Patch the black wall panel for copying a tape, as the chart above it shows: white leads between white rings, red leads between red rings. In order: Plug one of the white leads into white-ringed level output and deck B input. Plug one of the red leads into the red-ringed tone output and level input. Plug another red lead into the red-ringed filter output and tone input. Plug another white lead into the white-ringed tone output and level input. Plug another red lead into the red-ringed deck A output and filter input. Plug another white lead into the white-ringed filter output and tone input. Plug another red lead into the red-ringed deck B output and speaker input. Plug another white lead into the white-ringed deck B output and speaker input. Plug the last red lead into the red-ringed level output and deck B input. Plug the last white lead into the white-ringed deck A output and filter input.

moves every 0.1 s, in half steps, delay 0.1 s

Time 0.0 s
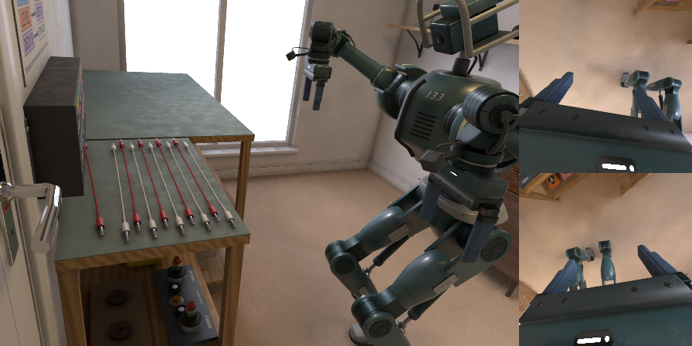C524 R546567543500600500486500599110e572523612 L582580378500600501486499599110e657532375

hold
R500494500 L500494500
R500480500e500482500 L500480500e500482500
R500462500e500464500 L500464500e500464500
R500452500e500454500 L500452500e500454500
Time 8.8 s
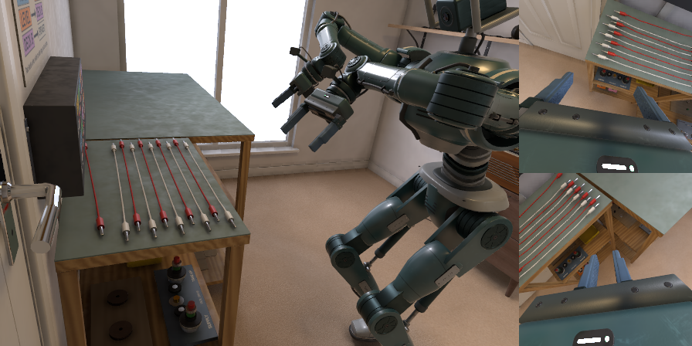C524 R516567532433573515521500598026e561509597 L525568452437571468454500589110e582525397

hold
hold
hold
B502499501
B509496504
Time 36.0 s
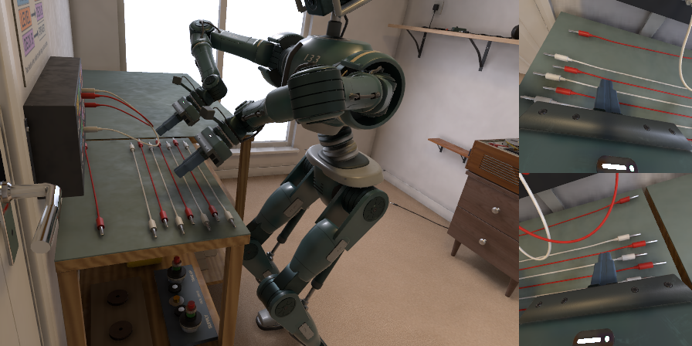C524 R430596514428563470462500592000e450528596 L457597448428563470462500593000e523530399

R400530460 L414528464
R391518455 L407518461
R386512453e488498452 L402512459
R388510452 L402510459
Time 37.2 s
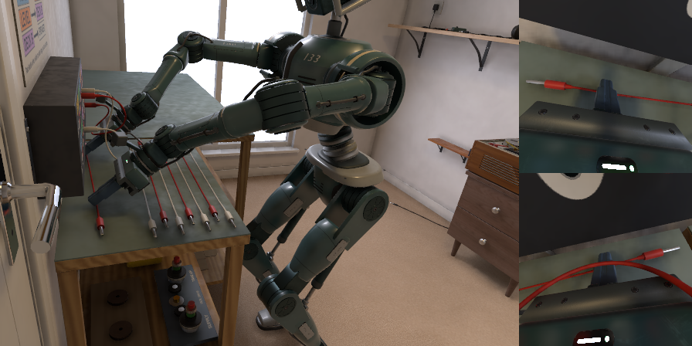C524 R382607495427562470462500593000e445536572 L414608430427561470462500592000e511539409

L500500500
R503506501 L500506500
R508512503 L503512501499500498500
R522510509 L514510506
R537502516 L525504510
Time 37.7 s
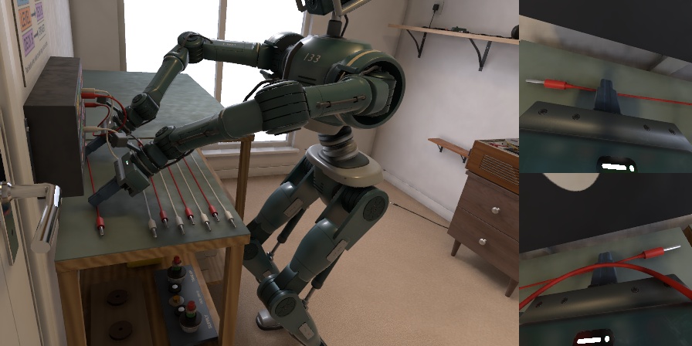C524 R382608495427561470462500593000e445537572 L415609430427561470462500592000e511539410

R547498519 L530500512
R547500519e503490525 L531500514e511490490
R545500518 L531500514
R543500519 L530498512
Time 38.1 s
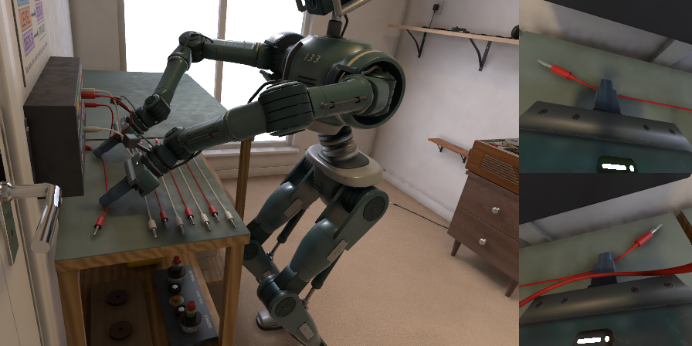C524 R391608498427561470462500593000e445536577 L420609432427562470462500593000e513539408

R537496516 L526496512
R526492512500500500535 L522492509500500500535
R512480507500502500500 L514480502502498499500
R503470510501508497500 L508470494502492499500
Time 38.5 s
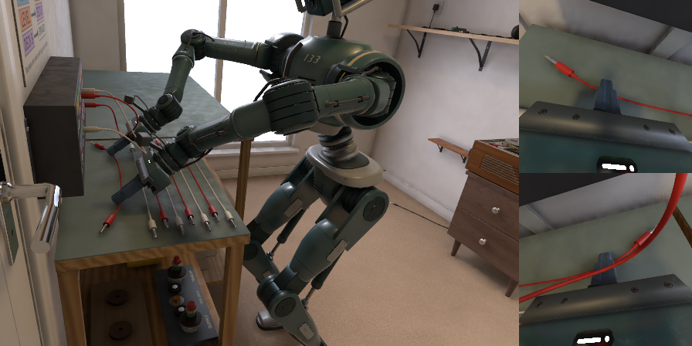C524 R399607502427561470462500593000e446535582 L426608435427561470462500593000e515538406

R493470521502520495500 L513470480503476496500
R487476537501534493500 L522478467504462494500
R485484547500542491500 L527482460505454493500
R486484549500546491500 L530484456506450495500
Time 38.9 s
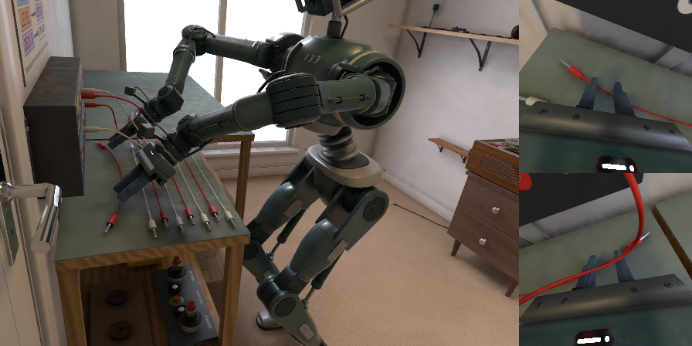C524 R398602506425564481475501597035e446532582 L429603431434564460448500586033e515534406

R486486549502546490500 L533486457506448495500
R488486548502544490500 L531486458505450493500
R491488545501538493500 L527488465505456493500
R492490535502530495500 L523490473505466496500
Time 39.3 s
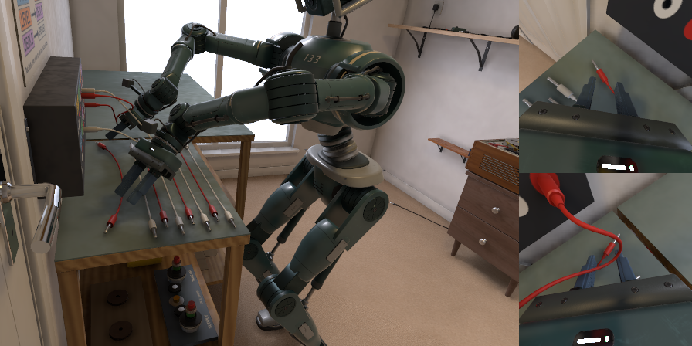C524 R395599517428569505508501600035e446530581 L436600422454568443421499562035e514533407

R496494520500518496500 L513494485503480496500
hold
R500500500500502500500 L500500500
hold
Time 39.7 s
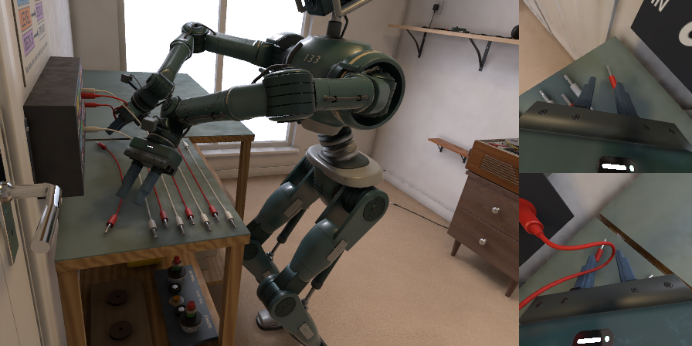C524 R394597521431571515522500598035e446529580 L438598418466571438412500548035e513533408

R500500500
hold
hold
R490508494500498500500 L487508495500504500500
R480518487500496500500 L473518491500506500500
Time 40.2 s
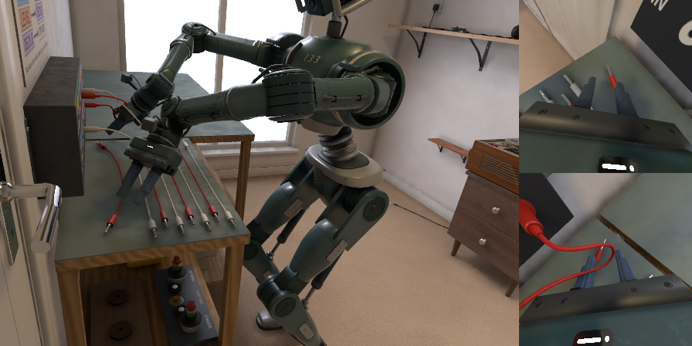C524 R394597521431571516522500597035e446529580 L439598418466571438412500548035e513533408

R471528481 L465526488500508500500
R469530482500502500500 L463528489
R478524486500514500500 L473524491500488500500
R491522495500526500500 L487522495500474500500
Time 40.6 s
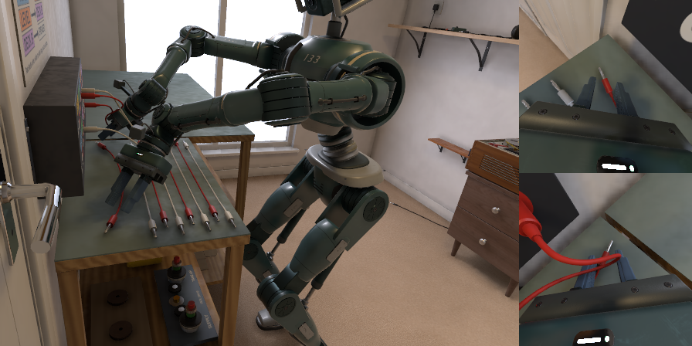C524 R389602518431571515521500598035e445533576 L432603416463571440414500552035e511536410

R499522498500526500500 L497520499498474501500
R503524501500520500500 L503522501498482501500
R502522499 L501522502
R500518500 L500520500
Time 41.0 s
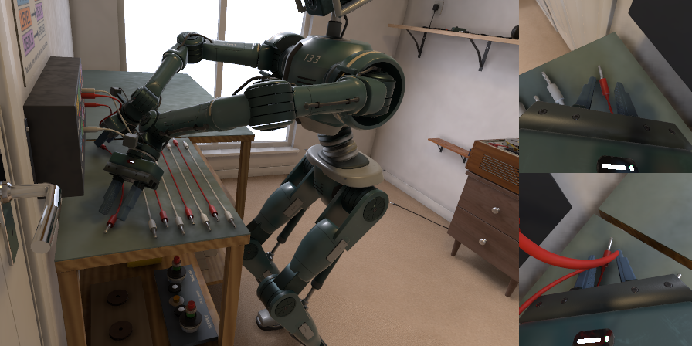C524 R388607517434571526537500593035e445537568 L431607416474570434407500537035e506540416

R500510500
L500504500
R500502500
R498502501500500500484 L500502500502500499484
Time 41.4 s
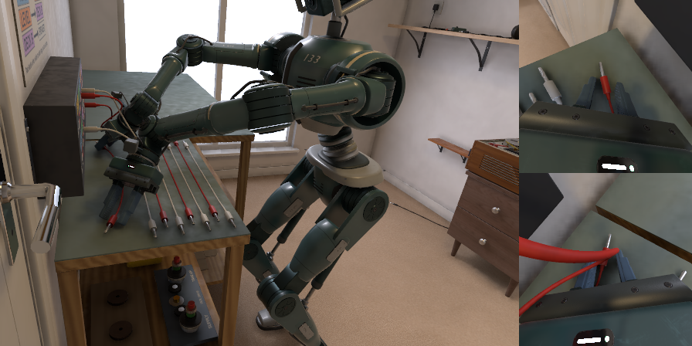C524 R388609517434571527538500593035e445538567 L431610416474570434407500537035e505542416

hold
hold
hold
R500502500
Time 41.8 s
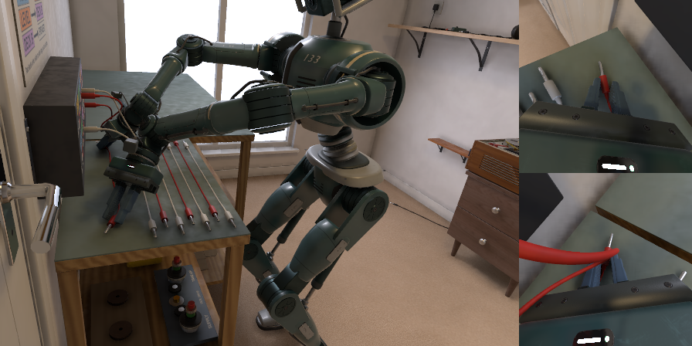C524 R388609518434571527538500592019e445538567 L431610416474571434407500537019e505542416

R500502500500500500490 L499502498500498500490
R500502500500500500490 L499502498500498500490
R499502503500500500493 L501502497500500500494
R497502504500500500494 L503502496500500500494
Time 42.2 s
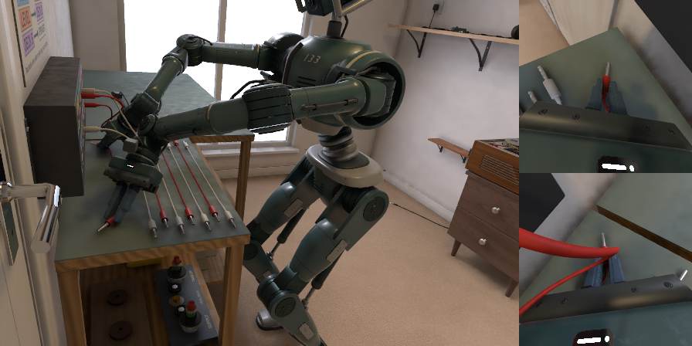C524 R388609517434570527538500593013e445538567 L430610416474571434407500536013e505542417

R498502505500502500494 L502502495500500500494
hold
R498502505502500499500
hold
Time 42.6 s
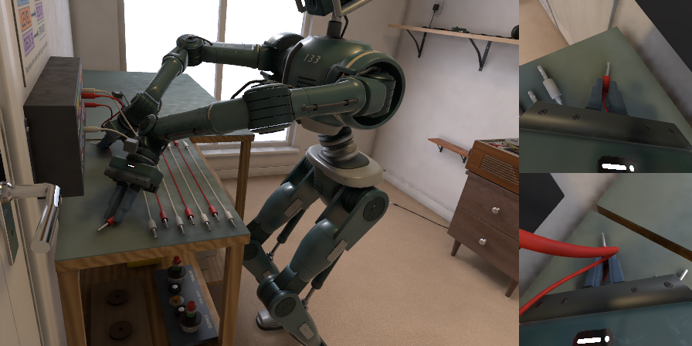C524 R388609517434570527538501592012e445538567 L430610416474571435407499536012e505542416

hold
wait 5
R495494504 L500494496
R497486504 L500486496497502499500
R501472502500494500500 L502472499497508499500
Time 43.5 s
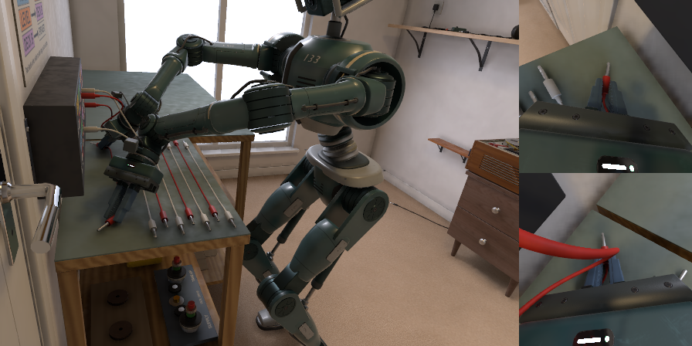C524 R388608517434571526538500593012e445538567 L430609416474571435407499536012e505542416

R507464501500484500500 L506464504498516501500
R518460500501472502500e503460543 L513462514500526500500
R533464499501466502500e506460553 L522466523500534500500
R554466507500470500500 L541466534500530500500
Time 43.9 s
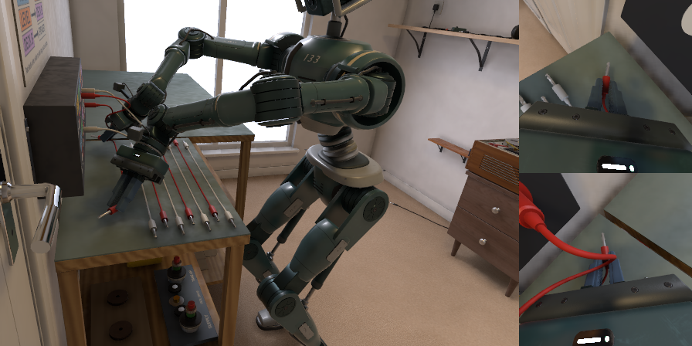C524 R391602517431571517524500597012e445533572 L432603418465571439413500549012e508537412

R574464515502478499500 L560464542500522500500
R591462522 L579462548
R602462526 L590462552
R607462528500500500500 L593462555
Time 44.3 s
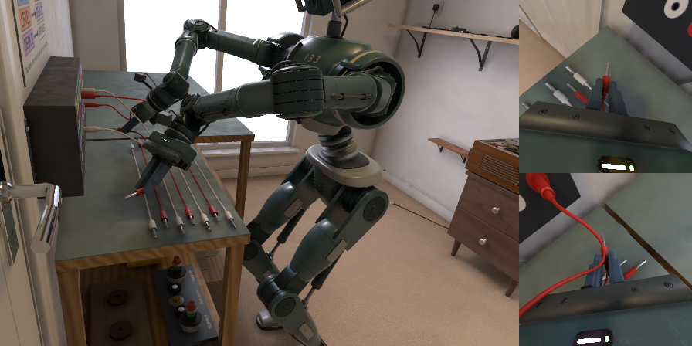C524 R407594520430571508511500599012e447527583 L446595427457571444420499561012e516531405

R606462526 L592462556500500500500
R600458514497498499500 L582458549500504500500
R590452492495494498500 L568452540503506501500e518468491
R573442458492486497500 L544442527507514505500e534464483
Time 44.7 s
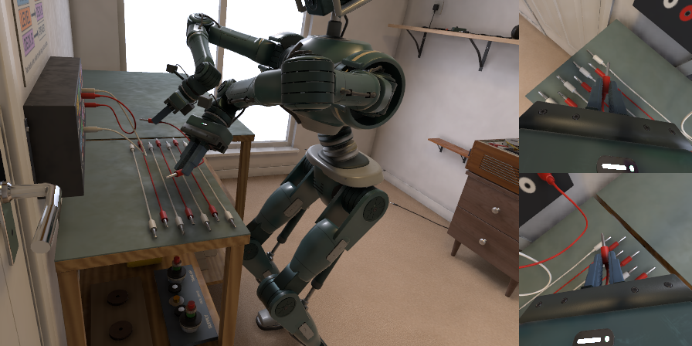C524 R429586524430571506509501600012e449522588 L464587438455571445422499562012e519527403

R559434425488480499500 L520434515511520508500
R548428401486476498500e503456447 L503426505512526510500
R540428390483474497500 L494424501514528511500
R526428385483472497500 L485430496514530511500
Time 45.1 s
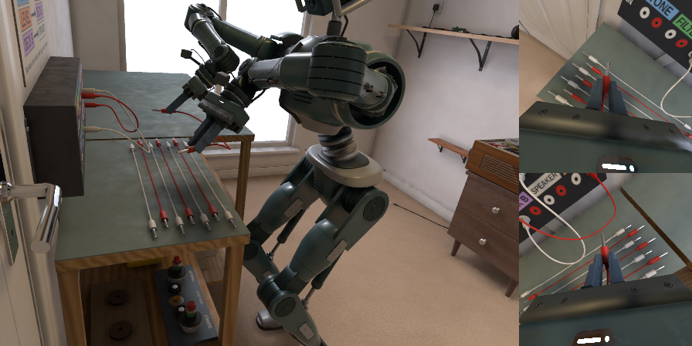C524 R440572507431571489495510599012e449515581 L468573441444571458433490573012e529520398

R510434384483472497500 L474442493513528509500
R485442383483476497500 L458458487512526510500
R461448383484478499500 L446472480512522510500
R446454384487478500500 L437484475511522508500
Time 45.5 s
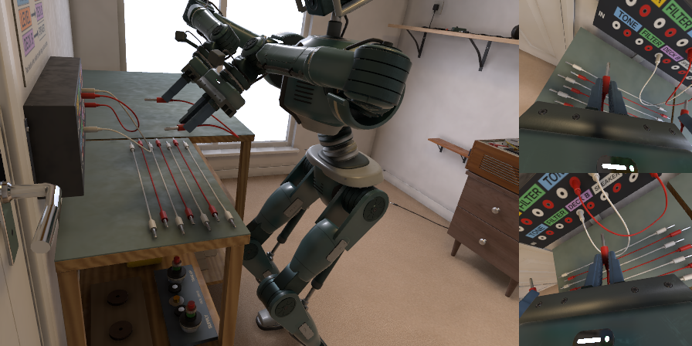C524 R441559483436571469478522595012e450510571 L461562439433570477449478583012e543519392

R441458388487480500500 L434492474509520509500
R444470403488484499500 L434504479508516507500
R450486420491488500500 L434518483507512505500e484508503
R458504445494492501500 L432534489504508503500e470512506
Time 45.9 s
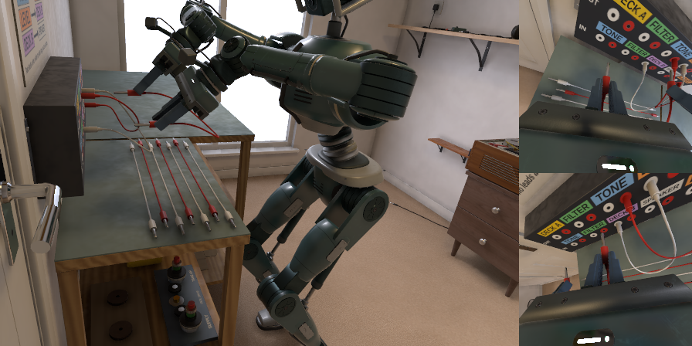C524 R429552461442568456466529589012e450512561 L447561434427568491461470587012e546523390

R465520466 L433548490501504502500e455516513
R472528478 L437556495e450520516
R475528481 L442554495e452520516
R482520486 L456542497e462518514
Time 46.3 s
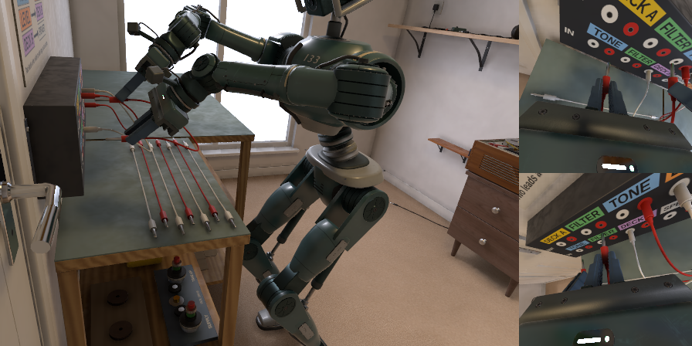C524 R423555454443567453464531588012e449516555 L434571432426567494464469588012e538526392

R489514492 L472530498e474514510
R494508496 L487514500e490512503
Le495502503
hold
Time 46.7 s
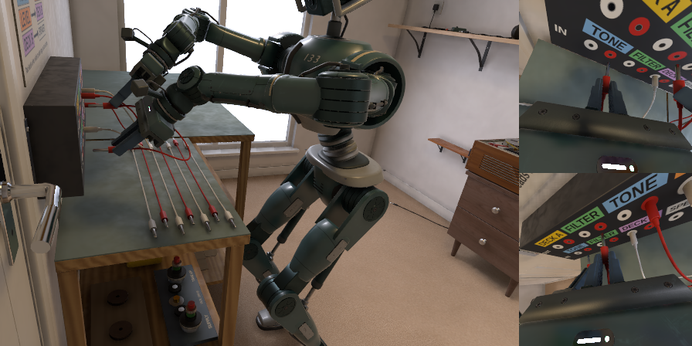C524 R420558452443567453464531588012e449518553 L428576432426567494464469588012e532529394

hold
hold
hold
R489498496 L492500497
R481498494 L481500494
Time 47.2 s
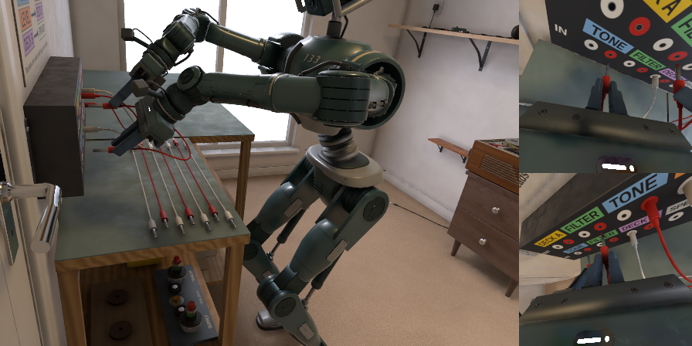C524 R420558452443567453464531588012e449518553 L428576432426567494464469588012e532529394

R478500491 L478500491
R478500491 L479500493
R478498491 L480500490
R476500492 L477500489
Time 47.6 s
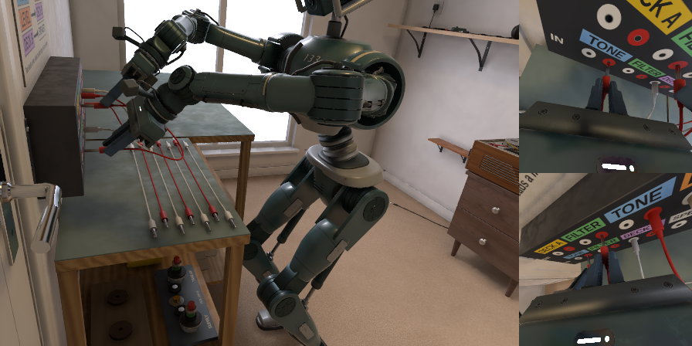C524 R415558450443567453464531588012e449519551 L424576430426567494464469588012e530529396

R475502490 L474500488
R467500487 L472500487
R464500486 L469500486
R463500487 L469500486
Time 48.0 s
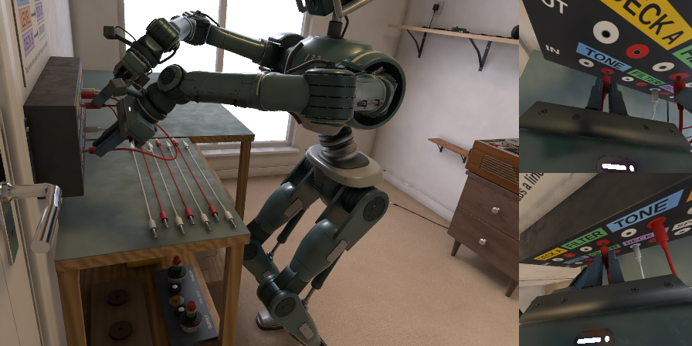C524 R412558449444569453464531588012e450520549 L420576428427568494464469588012e527529397

R464500486 L466500485
R471500490 L470500488
L480500492
hold
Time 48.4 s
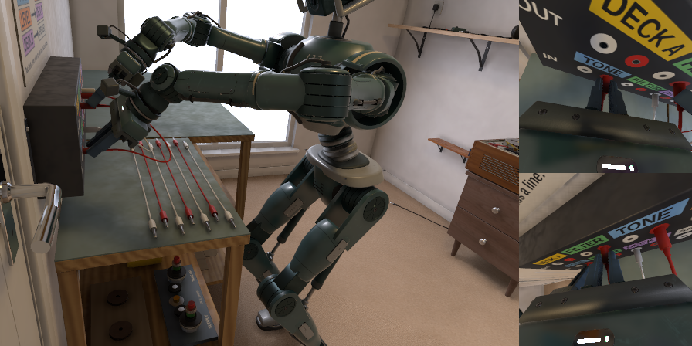C524 R410558448444569454464530588012e450521547 L417576427427569494464469588012e525530399

hold
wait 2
R484498494 L488500495
R495498498496500506514 L495498498500500504513
R497498499 L496498500
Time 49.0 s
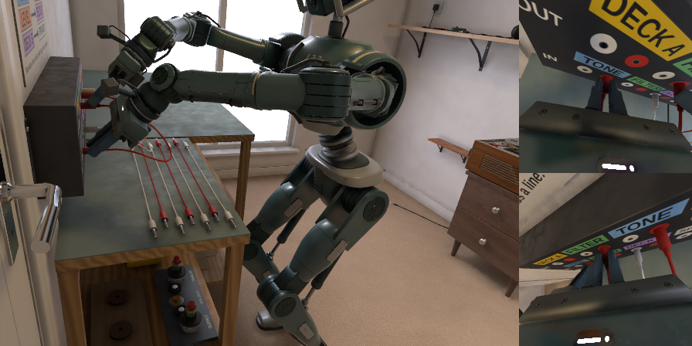C524 R410558448444569454465530588012e450521547 L417576427427568494464469588012e525530398

hold
hold
R500500500 L502500499
hold
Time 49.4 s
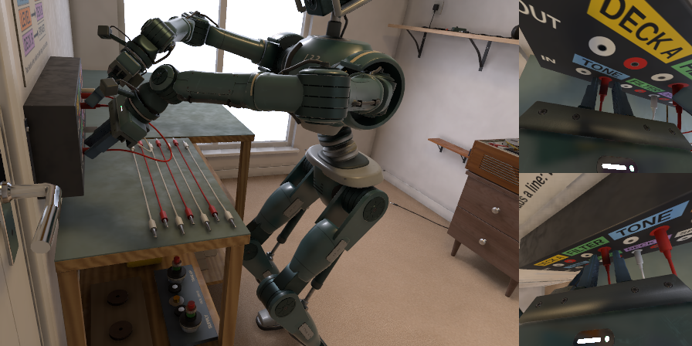C524 R409558448443567453464531588026e450521548 L416576427426567494464469588025e525530398

R501500502 L503498501
R507494505 L514490502
R516486510 L529478504
R528476517501500497500 L552460506499500498500
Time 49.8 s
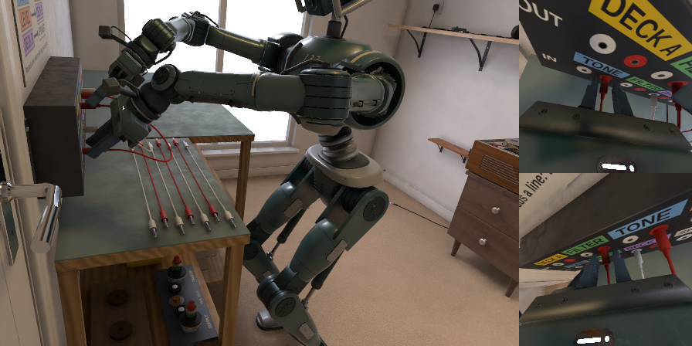C524 R410557448443567453464531588026e450520548 L418575427426567494465469588025e526529398

R536470525 L570444511
R542464531501500497500 L584434513
R547464533502500499497 L589434514501500497497
R550476543504506498500 L588444513500494496500
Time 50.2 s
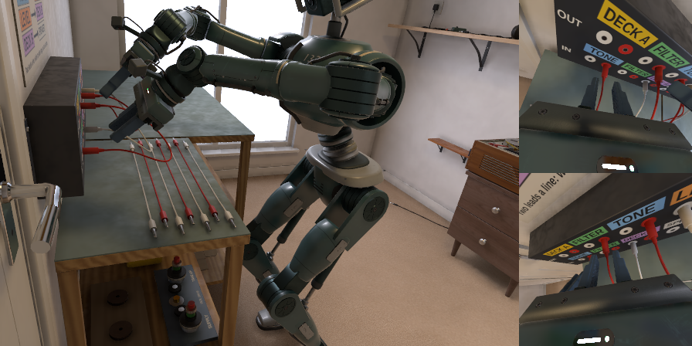C524 R417552453444568453464531588026e450516553 L431565429426567494464469588025e536525393

R554492556505512497500e505470533 L587460513498488496500e550474489
R557514577508520498500e506472535 L583486511495480494500
R562534595510530497500 L582506509494472492500
R563550607513536498500 L580522508493466490500
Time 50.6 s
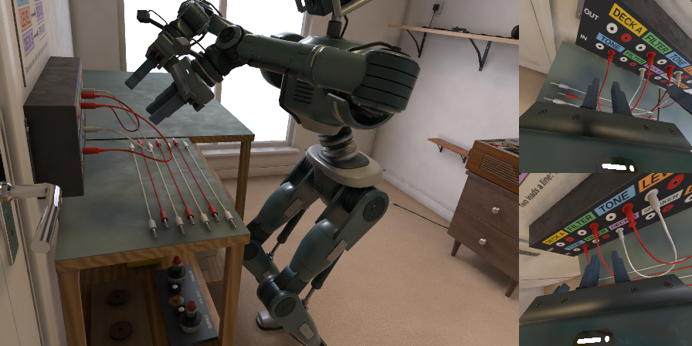C524 R428549465441570460471528592023e450510561 L449556431429569487457472586022e547520391

R564554613513538498500 L577530507493462490500
R555562613514540497500 L572540505492460488500
R539570612514544497500 L564552500492458488500
R517580608517546498500 L551570491489456487500e442498522
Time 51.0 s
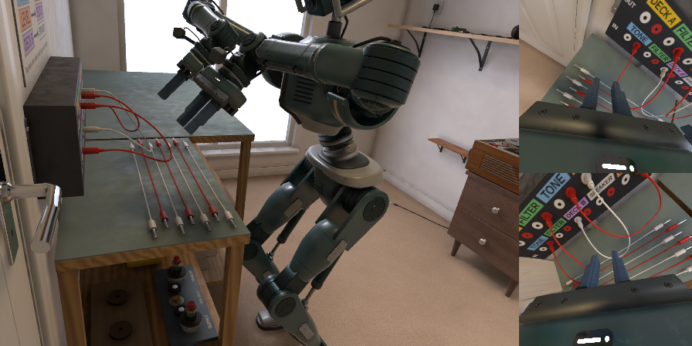C524 R441560487434573482497521598023e451509566 L465562433439572466435479573022e545518392

R498588606517548498500 L540584485489454487500
R487594602517550498500e489530496 L532590484489452487500
R482596600515550499500e494518496 L531594485489452487500
R478588593515546499500e493524499 L525590483490454489500e431524536
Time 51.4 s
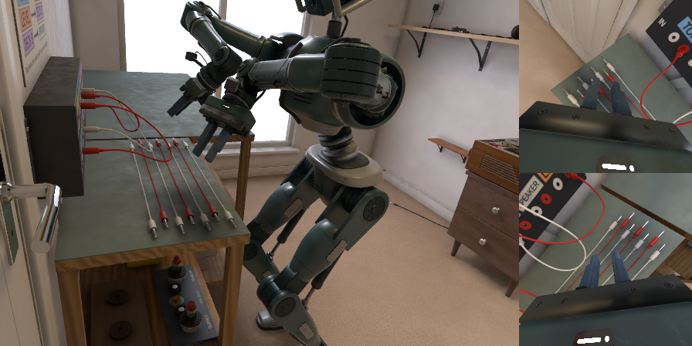C524 R442578509433573513530510595023e449514566 L474578430460573445413490549022e532520396

R474580584514542497500 L515582481491458491500e440524536
R458564556511534499500 L490562476494468492500e456522528
R443542524506522499500 L464544471496480493500
R425522492504510500500 L436522464498490496500
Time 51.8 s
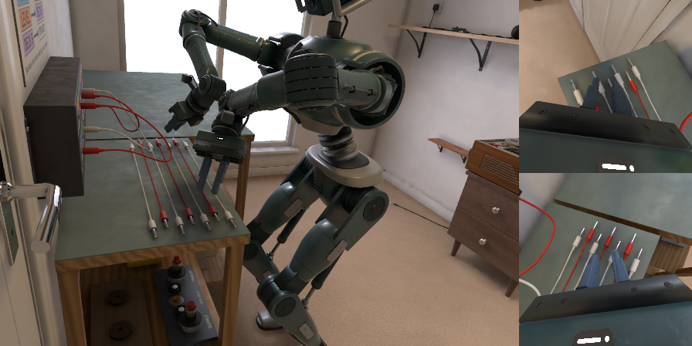C524 R436594526442571539557501582023e447520567 L477595426484571431402499522022e520526403

R414508475 L416510461
R413504467500500500500 L412502461
R417502467e497520486 L417500462501502502500
R436500473 L436500473
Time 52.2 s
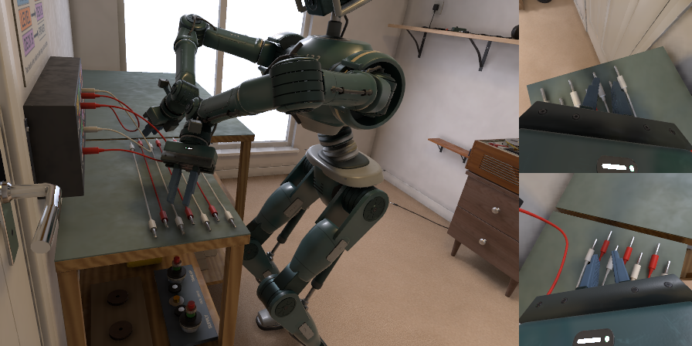C524 R420597523444571544561499579023e446524564 L461598418489570430401501517022e515528406

R458500483 L455500482
R480498490 L478498491
hold
hold
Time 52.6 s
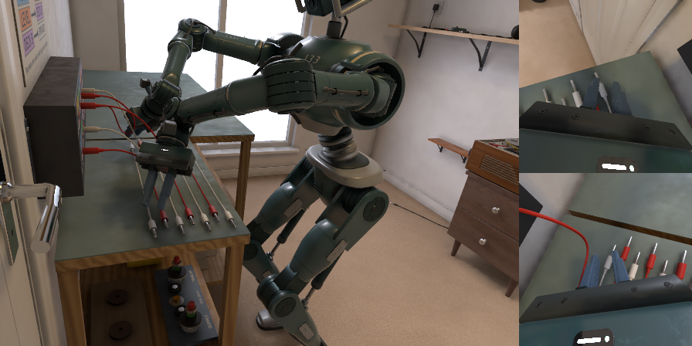C524 R410597519444571543561500579023e446526562 L452598414488571430401500517022e512529409

hold
L500500500
hold
R500502500500500500503 L500502500500498500500
R500514500500504500500 L500514500500492500500
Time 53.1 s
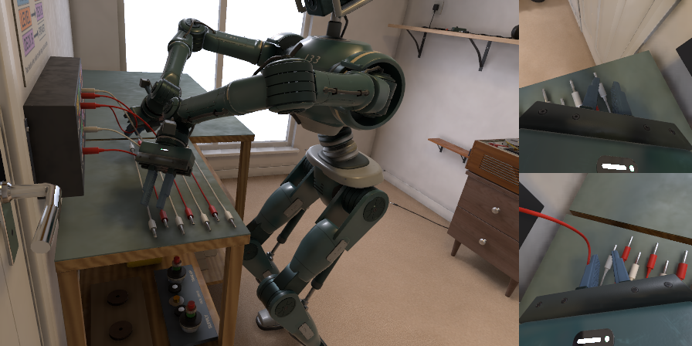C524 R410597519444571543561500580023e446526562 L451598414487571430402500518022e512529408

R498528501500508500500 L500528500500486500500
R498532501500514500500 L501532502500476500500
R498528501500518500500 L503528501500468500500
R501520502500522500500 L500518500500462500500
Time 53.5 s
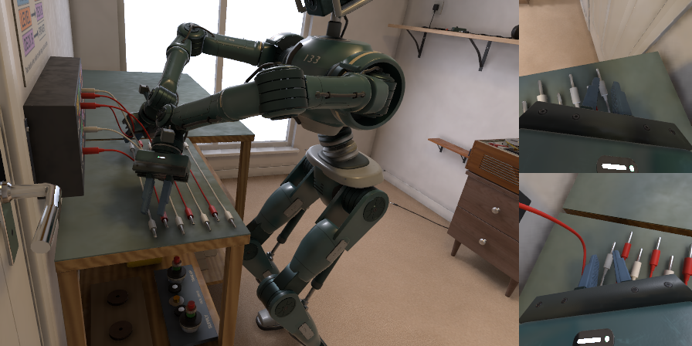C524 R409602519447571547566500575026e446529560 L452603414497571429400500504022e510533411

R501516502500522500500 L500516500500462500500
R502516499500518500500 L500516500500472500500
R502520499500512500500 L502520499500484500500
R500522500 L500520500500492500500
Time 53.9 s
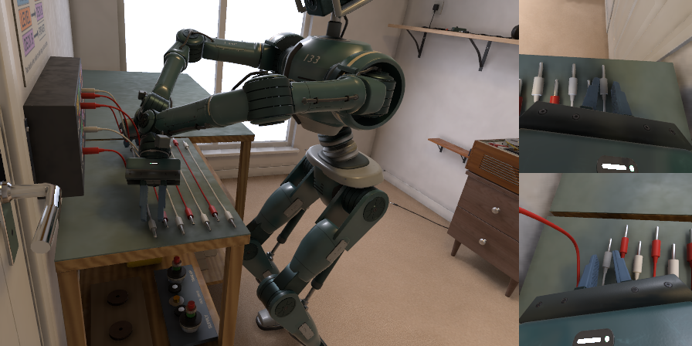C524 R409606519454571554576500565026e446534556 L452607414513571430402500481022e505538417

R500518500 L500518500
R500510500 L500512500
R500504500
hold
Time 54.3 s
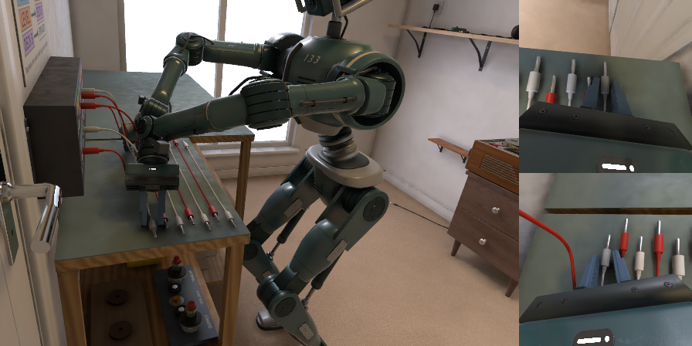C524 R410609519455571554577500564026e446536554 L452610414515571431402500479022e504540418

R500502500500500500493 L500502500500502500497
hold
hold
hold
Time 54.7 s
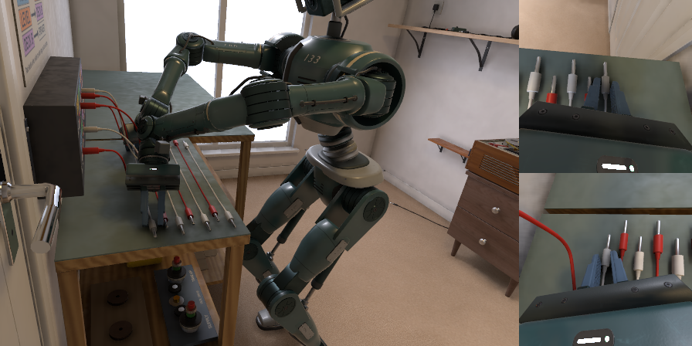C524 R410609519455570555577500564019e446536554 L452610414514570430402500480019e504540418

R497502499500500500481 L500502500500500500480
hold
hold
hold
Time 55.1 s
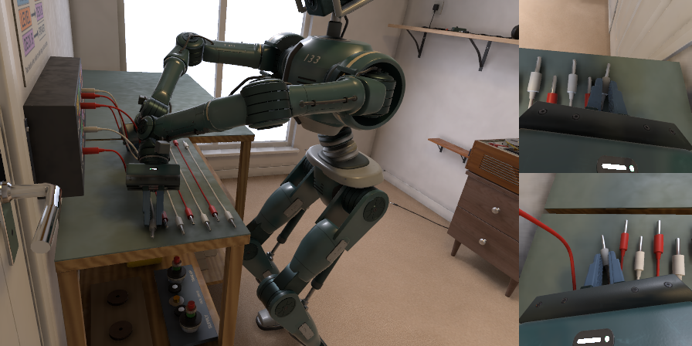C524 R410609519455570555577500564013e446536554 L452610414515570430402500480012e504540418

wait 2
R498496501 L497496499
R500486500500498500500 L500486500
R503474501500494500500 L503474501500508500500
R505466502500488500500 L506468504500518500500
R509468500500482500500 L509468509500530500500
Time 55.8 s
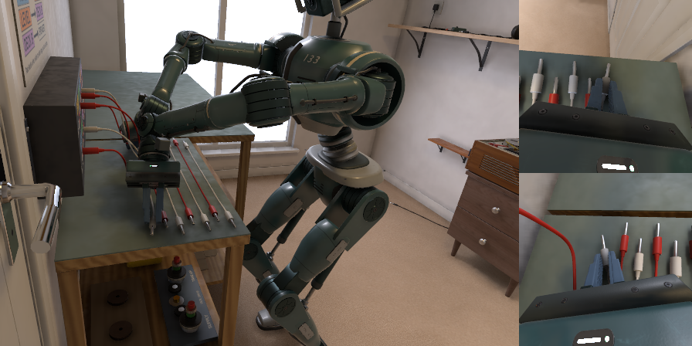C524 R410606519454571554576500565013e446534555 L452607415513570430402500482012e505539417

R513474500500476500500 L513474514500540500500
R526472503500472500500 L523472520500542500500
R540466505500474500500 L533466526500538500500
R562456508500478500500 L547456537500528500500
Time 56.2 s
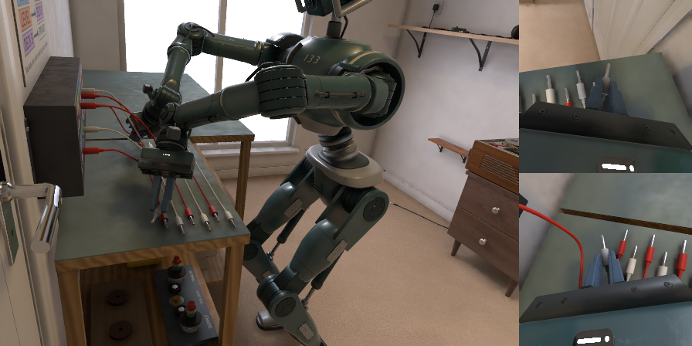C524 R413600519445571545564500577013e446528561 L455601417494570429400500508012e510532410

R576448510502482499500 L558448545501520497500
R579440511502482499500 L556440555501518497500
R571436510500480500500 L546436562500520500500e510442506
R550432507500472500500 L522432572500528500500e499430525
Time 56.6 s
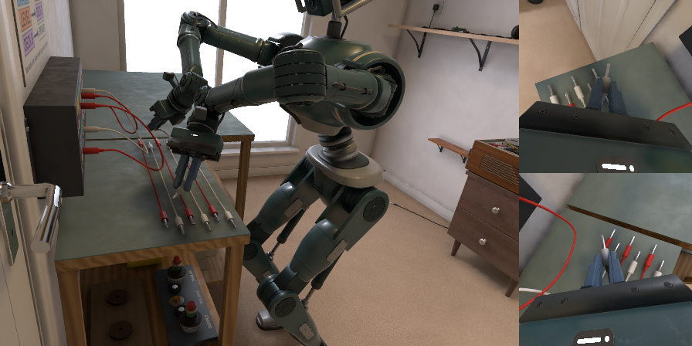C524 R427590521439571536551500586013e447520567 L466590426482571432403500526012e516524406

R528428502502462499500 L495426580500538500500e493434532
R511426499502454499500 L474424588499544498500
R500426496500450500500 L461422590500548500500
R490430489500450500500 L449426587500550500500
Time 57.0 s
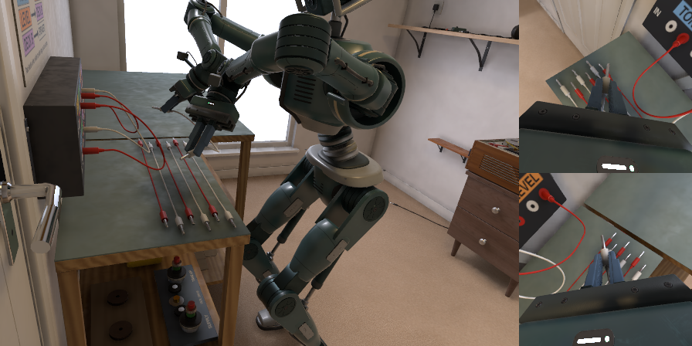C524 R435575522432571520527500596013e450510577 L466575442465571438413500549012e516511412

R480438485500452500500 L436430578500550500500
R463452478501456502500 L414438562500546500500
R448468472501460502500 L396446546500542500500
R437478466500462500500 L381452534501538502500e481512516
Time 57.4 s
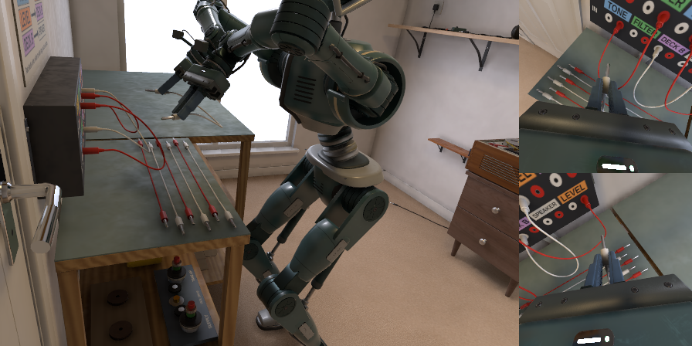C524 R431562519429571495493500600013e455507593 L453561459446571454435501576012e514505417

R432486466500464500500 L377458526501536502500
R431500469498470501500e500514513 L389470519501530502500
R434514470498476501500e493516499 L409484509501524502500
R437536471500486500500 L436506500501514502500
